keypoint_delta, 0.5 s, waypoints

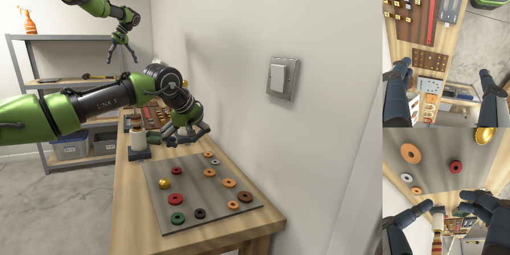R -24 285 600, -11 92 38, -96 0 -27, 44, tips 0 -32 129, 12 30 131, -12 29 130. L -387 86 1259, 0 100 0, -92 0 -40, 126, tips 0 75 145, 12 -74 147, -12 -74 147. Base. Camera 383, 0 36 93, 100 0 0

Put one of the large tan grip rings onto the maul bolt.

R577547472508502497498502498t500500500i500500500m500500500 L500500500 B500500500
